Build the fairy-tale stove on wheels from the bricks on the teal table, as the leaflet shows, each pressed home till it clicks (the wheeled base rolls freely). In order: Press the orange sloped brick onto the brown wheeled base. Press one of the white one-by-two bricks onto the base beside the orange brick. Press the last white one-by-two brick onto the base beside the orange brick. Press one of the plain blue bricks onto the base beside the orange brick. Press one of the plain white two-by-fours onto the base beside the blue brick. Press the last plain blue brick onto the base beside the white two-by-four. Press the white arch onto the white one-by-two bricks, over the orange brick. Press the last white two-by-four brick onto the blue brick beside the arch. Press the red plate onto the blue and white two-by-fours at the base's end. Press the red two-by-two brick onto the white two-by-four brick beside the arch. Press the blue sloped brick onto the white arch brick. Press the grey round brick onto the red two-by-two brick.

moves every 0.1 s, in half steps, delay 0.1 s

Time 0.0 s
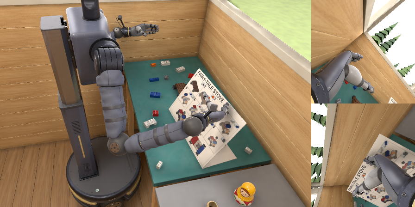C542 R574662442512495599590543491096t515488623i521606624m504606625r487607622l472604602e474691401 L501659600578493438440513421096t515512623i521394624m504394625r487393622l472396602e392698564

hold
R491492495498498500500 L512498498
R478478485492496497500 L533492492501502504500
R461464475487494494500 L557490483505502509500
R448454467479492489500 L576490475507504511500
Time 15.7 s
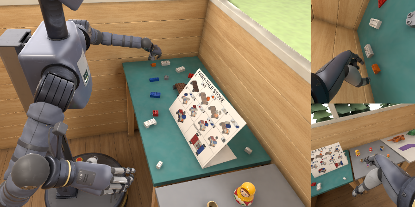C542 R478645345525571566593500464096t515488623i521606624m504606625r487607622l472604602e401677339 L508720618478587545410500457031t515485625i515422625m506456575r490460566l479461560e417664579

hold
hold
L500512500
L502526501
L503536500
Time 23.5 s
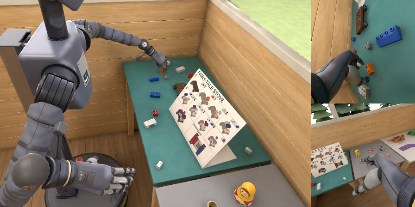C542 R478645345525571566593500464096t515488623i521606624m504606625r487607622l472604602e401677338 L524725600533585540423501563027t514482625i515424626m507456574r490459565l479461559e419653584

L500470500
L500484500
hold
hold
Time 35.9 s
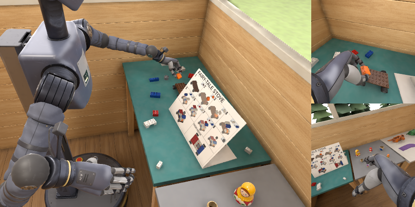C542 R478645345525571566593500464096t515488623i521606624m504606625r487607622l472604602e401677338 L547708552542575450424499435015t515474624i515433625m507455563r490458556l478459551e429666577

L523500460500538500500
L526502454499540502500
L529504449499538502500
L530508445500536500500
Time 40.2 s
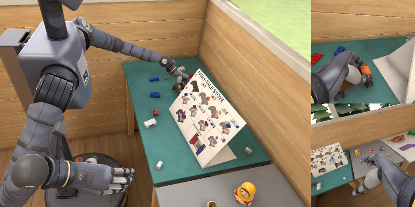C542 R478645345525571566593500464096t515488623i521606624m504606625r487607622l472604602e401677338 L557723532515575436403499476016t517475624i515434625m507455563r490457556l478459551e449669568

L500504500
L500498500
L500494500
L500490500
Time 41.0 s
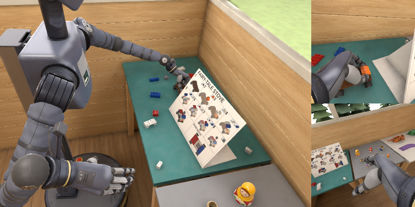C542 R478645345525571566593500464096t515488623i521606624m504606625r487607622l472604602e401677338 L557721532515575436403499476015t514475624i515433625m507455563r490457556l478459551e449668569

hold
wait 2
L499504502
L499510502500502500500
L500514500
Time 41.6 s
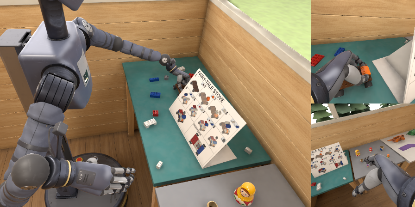C542 R478645345525571566593500464096t515488623i521606624m504606625r487607622l472604602e401677338 L557721532515575436403499476015t514474624i515433625m507455563r490457556l478459551e449668569

L500514500
L500512500
hold
L497508500502500501500
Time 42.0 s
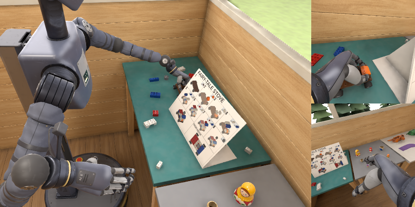C542 R478645345525571566593500464096t515488623i521606624m504606625r487607622l472604602e401677338 L558723532515575435403500477015t515474624i515433625m507455563r490457556l478459551e449669568

hold
hold
L498512499t501481495i503520494
L498516499t503470489i505530487m500500501
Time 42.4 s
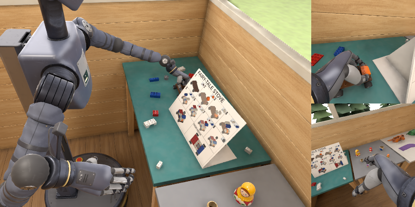C542 R478645345525571566593500464096t515488623i521606624m504606625r487607622l472604602e401677338 L558723532515575436403500477015t515474624i516433625m507455563r490457556l478459551e449669568

L498520499t503465486i505534484
L497524500t503464486i506535484
L497524500502500501500
L497524500504500501500m500500499
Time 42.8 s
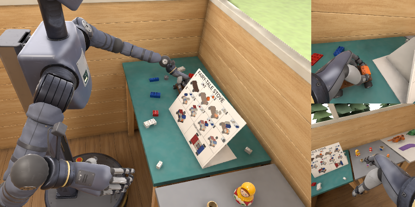C542 R477645345525571566593500464096t515488623i521606624m504606625r487607622l472604602e401677338 L558723532516575435403500477014t516474624i516434625m507455563r490457556l478459551e450670567

L497526500500500503500
L499526502496500505500
L497522500
L497516500503500502500e501494506
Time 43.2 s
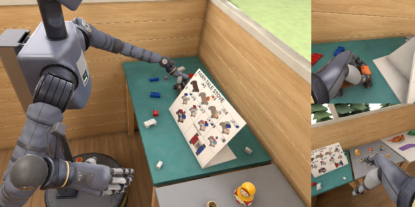C542 R477645345525571566593500464096t515488623i521606624m504606625r487607622l472604602e401677339 L558724532516574435403500477014t516474624i516435625m507455563r490457556l478459551e450670567

hold
hold
hold
hold
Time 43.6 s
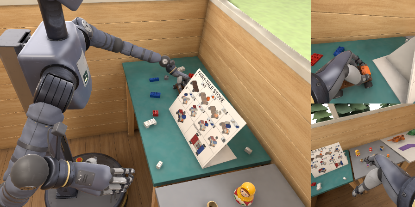C542 R477645345525571566593500464096t515488623i521606624m504606625r487607622l472604602e401677338 L558723532516575435403501477014t516474624i515435625m507455563r490457556l478459551e450669568

hold
L497516500t503466487i506533486
L497508500t501483495i502517495
L497500500t500501500i501500500
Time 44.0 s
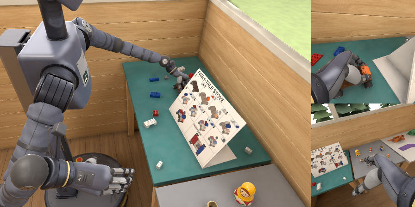C542 R477645345525571566593500464096t515488623i521606624m504606625r487607622l472604602e401677338 L558723532516575435403500477015t516474624i515435625m507455563r490457556l478459551e450669568

L498500499t501502500i501499500
L498500499t501503500i501498500
L498498499t500503500i500497500
L500494500t500506500i500494500m500501503r500501502l500501501
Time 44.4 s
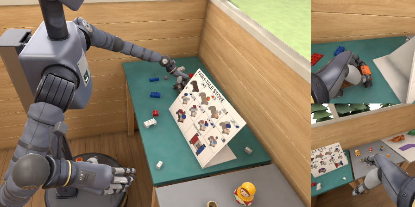C542 R478645345525571566593500464096t515488623i521606624m504606625r487607622l472604602e401677338 L557723532515575436403500477018t516477624i516431626m507455563r490457556l478459551e450669568

L500488500t499504500i499494500m500501506r500503504l500501503
L500480503t499503500m499500507r500502506l501503504
L499464512t499502500i499497500m499500506r500501504l501501505
L496448522m500500506
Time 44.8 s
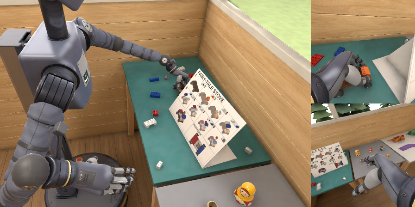C542 R478645345525571566593500464096t515488623i521606624m504606625r487607622l472604602e401677338 L557721532515575436403499477026t515481624i515425626m507456568r490460560l478460554e449667569

L492448529i500499500r500500502l500500503
L491460528
L494478518r500500502l500500502
Lr500500502
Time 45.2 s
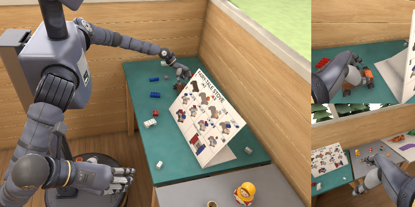C542 R478645345525571566593500464096t515488623i521606624m504606625r487607622l472604602e401677338 L556711537515575436403500477028t515483624i515424626m507456574r490460563l479461558e447663574

Lr500500502
hold
hold
hold
L481496488503504502500t500502500i500498500
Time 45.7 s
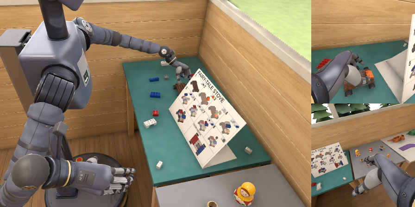C542 R478645345525571566593500464096t515488623i521606624m504606625r487607622l472604602e401677338 L556710538515575436403500477028t515483624i515424626m507456574r490460566l479461559e446662574

L461492475506510502500
L441488459509518502500
L429486445512524501500
L427486434514528501500
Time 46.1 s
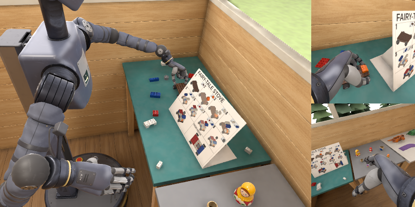C542 R478645345525571566593500464096t515488623i521606624m504606625r487607622l472604602e401677338 L546708532508579439401499486030t515484624i515422626m507456574r490460566l479461559e442659577

L431488426516532502500
L441490426517534501500e499484507
L450492431518534499500
L457494434517534498500
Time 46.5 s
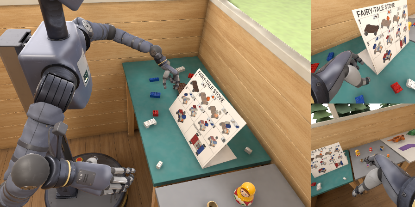C542 R478645345525571566593500464096t515488623i521606624m504606625r487607622l472604602e401677338 L531706516494587451401499512031t515484624i515422626m507456574r490460566l479461559e439655580

L462496438515534497500
L465498440516534495500
L470498441516534495500
L473498444516534495500
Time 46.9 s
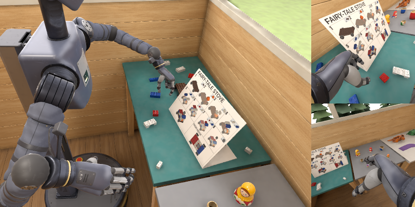C542 R478645345525571566593500464096t515488623i521606624m504606625r487607622l472604602e401677338 L523706505487592462406500533031t515484624i515422626m507456574r490460566l479461559e442656579

L476498446515534494500
L476498449515534491500
L476500449515534491500
L478500447515534491500
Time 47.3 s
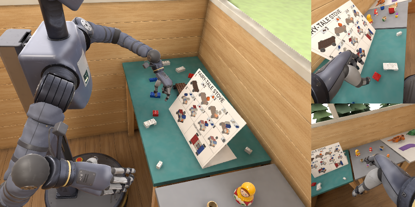C542 R478645345525571566593500464096t515488623i521606624m504606625r487607622l472604602e401677338 L518706494484596477417500556031t515484624i515422626m507456574r490460566l479461559e448659575

L481502450514532488500
L481500450513532487500
L481502450513534487500
L482502451511534486500
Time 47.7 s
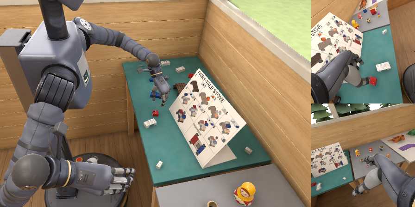C542 R478645345525571566593500464096t515488623i521606624m504606625r487607622l472604602e401677338 L514706483489599491433499574031t515484624i515422626m507456574r490460566l479461559e454661571

L482502451508534486500
L482502451508534486500
L485502451509532485500
L485504451508532483500
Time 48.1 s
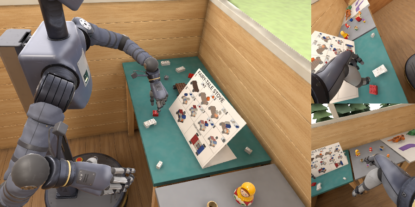C542 R478645345525571566593500464096t515488623i521606624m504606625r487607622l472604602e401677338 L510707473498600500454500589031t515484624i515422626m507456574r490460566l479461559e461664565

L486504449505534484500
L486504449505534484500e530504470
L486506446505534484500e530502470
L487506445503532482500
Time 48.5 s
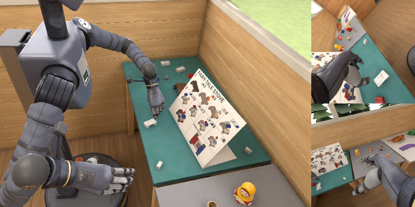C542 R478645345525571566593500464096t515488623i521606624m504606625r487607622l472604602e401677338 L508708463511599503477499597031t515484624i515422626m507456574r490460566l479461559e467665558

L490506444501532483500
L491508443501534483500
L492510438499534482500
L494510432498534483500
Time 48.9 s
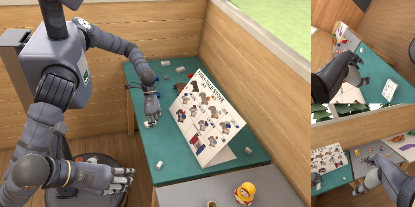C542 R478645345525571566593500464096t515488623i521606624m504606625r487607622l472604602e401677338 L506709450524597500501499600031t515484624i515422626m507456574r490460566l479461559e473667550

L498512428496532482500
L502514423496532482500
L505518415495534484500
L514520407495532484500
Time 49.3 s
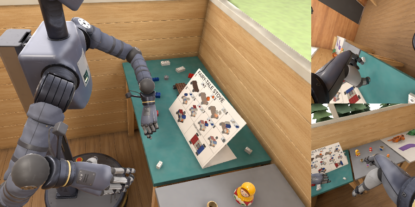C542 R478645345525571566593500464096t515488623i521606624m504606625r487607622l472604602e401677338 L507712434536593491526500597031t515484624i515422626m507456574r490460566l479461559e478669539

L521522405494530485500
L526522411493526487500
L528522425493520489500
L526518444495514494500
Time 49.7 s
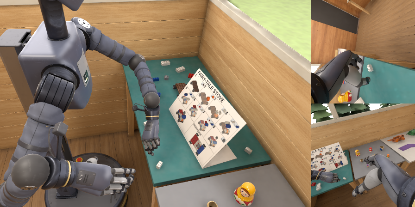C542 R478645345525571566593500464096t515488623i521606624m504606625r487607622l472604602e401677338 L512717414542588479545500589031t515484624i515422626m507456574r490460566l479461559e484670522

L523514460498508496500
L518510473
L511506483
hold
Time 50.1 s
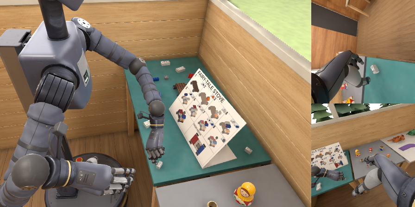C542 R478645345525571566593500464096t515488623i521606624m504606625r487607622l472604602e401677338 L516719405543587476550500587031t515484624i515422626m507456574r490460566l479461559e486670512

hold
hold
hold
L500512500
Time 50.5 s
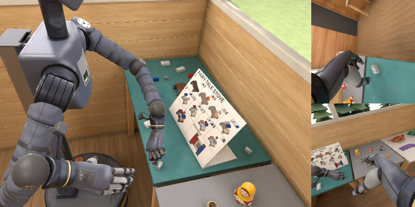C542 R478645345525571566593500464096t515488623i521606624m504606625r487607622l472604602e401677338 L516719405543587475550500587031t515484624i515422626m507456574r490460566l479461559e486670511

L500526500
L497536500498502499500
L497540500t500499500i500501500
L497534500t501494499i501506499
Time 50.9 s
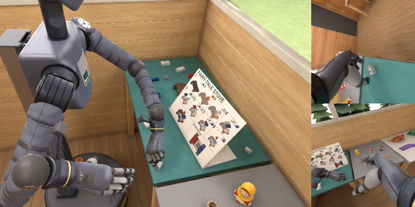C542 R478645345525571566593500464096t515488623i521606624m504606625r487607622l472604602e401677338 L516725405543587475550500586031t515484624i515422626m507456574r490460566l479461559e484672511

L500526500t500496500i500504500
L500518500t500496500i500504500
L500510500t500492499i501508499m500500498r500500498l500500498
Lt500499500i500503500m499500500r499500500l501500500
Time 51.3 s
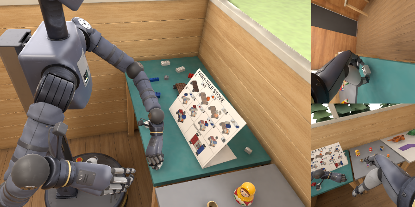C542 R478645345525571566593500464096t515488623i521606624m504606625r487607622l472604602e401677338 L516730405543586475550500586023t515480624i515427625m507456574r490460566l479461559e482674510

Lt500502500i500498500r500500501l500500501
Lt499499501i499501501
Li500504500m500500501r500500501
Lt500496500
Lt500495500i500506500
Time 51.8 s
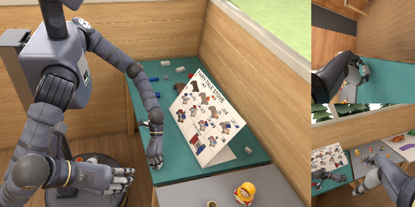C542 R478645345525571566593500464096t515488623i521606624m504606625r487607622l472604602e401677338 L516730405543586475550500586019t515477624i515430626m506456574r490460566l478461560e482674509

Lt501497499i500503499
Lt501490498i501509498m500500498r500500498l501500498
Lt501484496i502515495m500500497r500500497
Lt501483495i502517495m500500497l501500497
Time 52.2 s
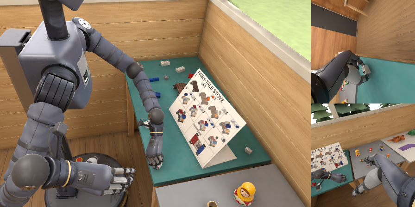C542 R478645345525571566593500464096t515488623i521606624m504606625r487607622l472604602e401677338 L516730405543586475550500586016t515475624i515432625m506456574r490460566l479461560e482674509

Lt501483495m500500497r500500497l501500497
L500490500m500500497r500500497
L500480500m500500497r500500497l500500498
L500464500m500500497r500500497l500500498
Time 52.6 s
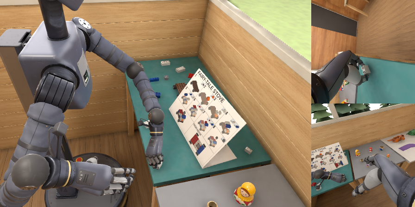C542 R478645345525571566593500464096t515488623i521606624m504606625r487607622l472604602e401677338 L516730405543587475550500586014t515474624i515433625m506456570r490460562l479461556e483674510

L502456501
L500456500m500500497r500499497l500499498
L500466500
L500482500m500500497l500499498
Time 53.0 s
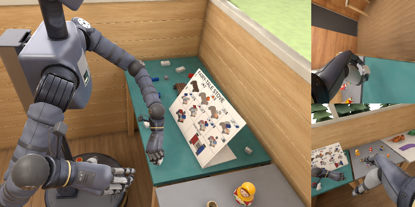C542 R478645345525571566593500464096t515488623i521606624m504606625r487607622l472604602e401677338 L516722405543586474550500586014t515474624i515433625m506456566r490460559l479460554e485671511

L500494500
Lm500499498r500499499l500499499
hold
L499500504
L493494522500498500500r499499499l500499499e502494524
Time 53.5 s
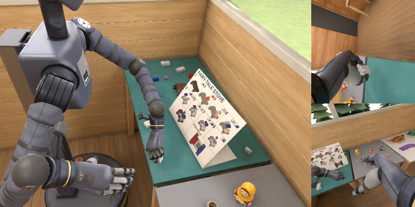C542 R478645345525571566593500464096t515488623i521606624m504606625r487607622l472604602e401677338 L516719405543586475550500586015t515474624i515433625m506455563r490459557l478459552e485670511

L486490545500496500500
L481484571500494500500
L476482590500492500500
L480480601500490500500
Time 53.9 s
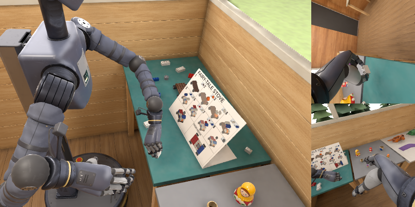C542 R478645345525571566593500464096t515488623i521606624m504606625r487607622l472604602e401677339 L514717413544586476548500588015t515474624i515433625m506455563r490458556l478458551e484670521

L484482606502490501500
L491482609502488501500
L497482609499486502500
L501484610499482502500
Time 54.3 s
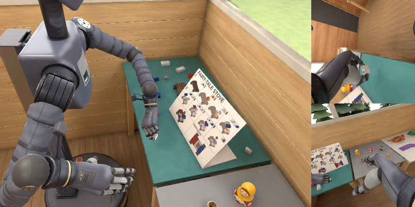C542 R478645345525571566593500464096t515488623i521606624m504606625r487607622l472604602e401677339 L510713436546586480541500591015t515474624i515433625m506455563r490458556l478458551e478668542

L507486609502480501500
L512488608502480501500
L518488607500478500500
L522490608500476500500
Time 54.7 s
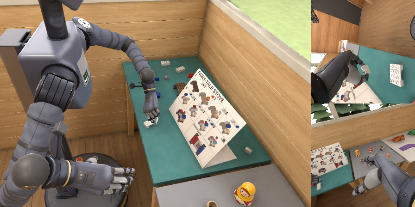C542 R478645345525571566593500464096t515488623i521606624m504606625r487607622l472604602e401677339 L512710460548587486528500596015t515474624i515433625m506455563r490458556l478458551e466662561

L528492608500476500500
L532494606500476500500
L539494603503476500500
L543496601503478500500
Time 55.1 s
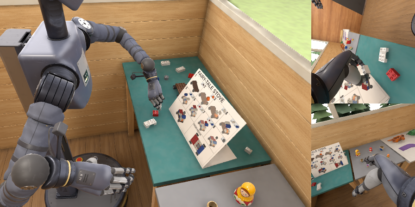C542 R478645345525571566593500464096t515488623i521606624m504606625r487607622l472604602e401677339 L517708483550587494510501599015t515474624i515433625m506455563r490458556l478458551e454655574

L548496598500480500500
L554500597500480500500
L561500595500482500500
L568502588500484500500t500484496i503517495r500499500e505486504
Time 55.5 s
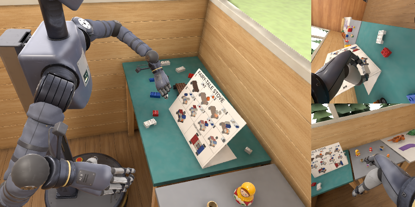C542 R478645345525571566593500464096t515488623i521606624m504606625r487607622l472604602e401677339 L527707504550587502495500600015t515474624i515433625m506455563r490458556l478458551e448649580

L573506582500486500500
L582508574503488500500
L587510565501490498500
L583512549500492500500
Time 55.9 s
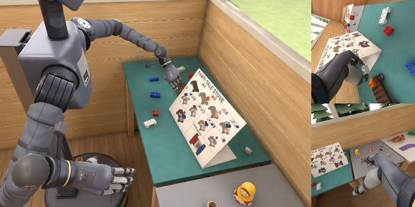C542 R478645345525571566593500464096t515488623i521606624m504606625r487607622l472604602e401677338 L543708523549587508484500599015t513474624i516433625m506455563r490457556l478458551e450648579

L576514536500492500500
L565512520
L550512511
L529512505
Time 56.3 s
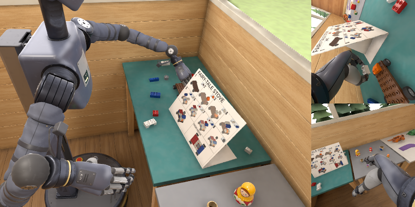C542 R478645345525571566593500464096t515488623i521606624m504606625r487607622l472604602e401677338 L559711531548587510480501598015t513474624i516433625m506455563r490457556l478458551e460652572

L510514503
L500514500t503483496
L497510500
hold
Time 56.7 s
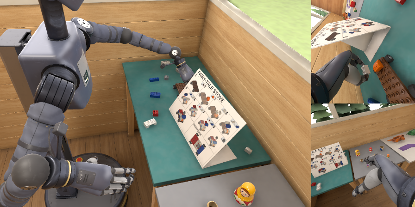C542 R478645345525571566593500464096t515488623i521606624m504606625r487607622l472604602e401677338 L563714531549587510479500598015t513474624i516433625m506455563r490457556l478458551e463654569

L500502500
hold
hold
L500500500
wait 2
L501508498500498500500
L501516498
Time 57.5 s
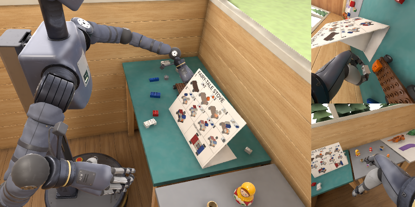C542 R478645345525571566593500464096t515488623i521606624m504606625r487607622l472604602e401677338 L563715531549587510479500598015t514474624i516433625m506455563r490457556l478458551e463655569

L500522500
L500524500e504504495
L498520499
L497510498
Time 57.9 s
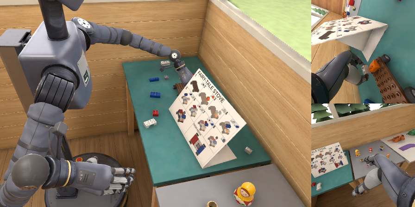C542 R478645345525571566593500464096t515488623i521606624m504606625r487607622l472604602e401677338 L563719531549587510479500598015t514474624i516433625m506455563r490457556l478458551e463656568

L496508499
L496506502
L497506500
L498504499500498500500
